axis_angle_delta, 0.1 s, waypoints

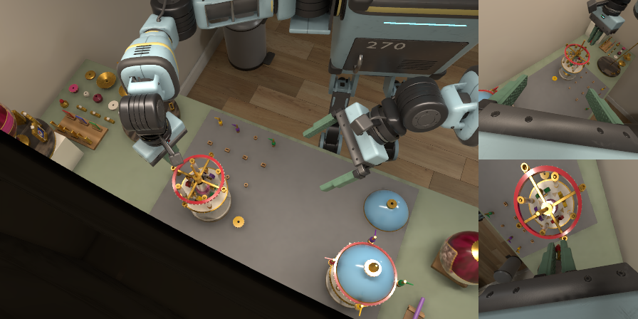R 454 -545 253, 0 2 -100, 84 -54 -1, 11. L 477 -208 367, 26 -72 -64, -94 -34 -1, 110. Base. Camera 791 -258 1051, -39 -14 -91, -14 99 -9

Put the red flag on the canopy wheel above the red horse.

right position: 0.8 -0.8 -1.3; rotation: -0.92 -0.39 0.00 1.1; gripper: 0.8
left position: 0.0 0.0 -0.1
base: 0.0 0.0 0.0
